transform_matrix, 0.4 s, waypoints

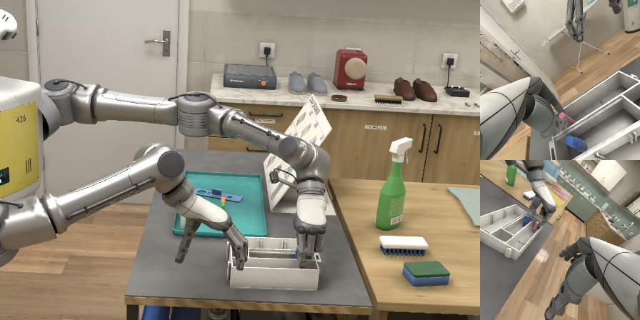R 711 -63 134, 2 1 -100, 93 37 2, 104, tips 9 -10 133, 25 112 135, 7 113 135, -11 113 131. L 844 147 69, 2 -6 -100, -44 90 -6, 3, tips 16 -37 134, 18 -63 136, 7 -49 68, -11 -47 60. Base. Camera 1211 -1119 760, -37 87 -33, 91 41 6
right matrix: -0.373 0.928 0.015 0.711 0.928 0.373 0.008 -0.063 0.002 0.017 -1.000 0.134; gripper: 0.104; thumb: 0.009 -0.010 0.133; index: 0.025 0.112 0.135; middle: 0.007 0.113 0.135; ring: -0.011 0.113 0.131
left matrix: -0.899 -0.437 0.017 0.844 -0.437 0.897 -0.061 0.147 0.011 -0.062 -0.998 0.069; gripper: 0.003; thumb: 0.016 -0.037 0.134; index: 0.018 -0.063 0.136; middle: 0.007 -0.049 0.068; ring: -0.011 -0.047 0.060
base: 0.000 0.000 0.000

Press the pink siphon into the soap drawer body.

right matrix: -0.373 0.928 0.015 0.711 0.928 0.373 0.007 -0.063 0.001 0.017 -1.000 0.134
left matrix: -0.899 -0.437 0.016 0.844 -0.437 0.897 -0.060 0.147 0.012 -0.061 -0.998 0.069; gripper: 0.010; thumb: 0.015 -0.031 0.134; index: 0.017 -0.069 0.135; middle: 0.007 -0.048 0.071; ring: -0.011 -0.045 0.065
